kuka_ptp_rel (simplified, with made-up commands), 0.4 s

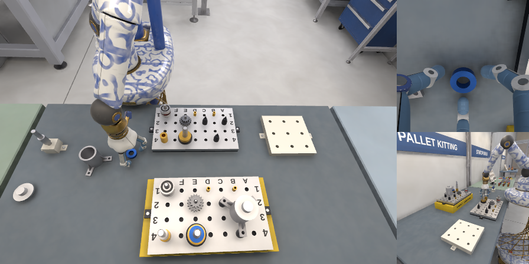R joints -44 42 -41 123 50 34 -89, 429 65 877, -1 -1 -100, 56 83 -1, 58, tips 0 -37 147, 32 19 147, -32 19 147. Torso joints 593. Base. Camera 743 270 1525, -53 6 -85, 4 100 5

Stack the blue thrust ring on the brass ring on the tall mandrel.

PTP_REL {A1 0.06, A2 0.01, A3 0.14, A4 0.12, A5 0.12, A6 -0.16, A7 -0.11}
GRIP(57.6)
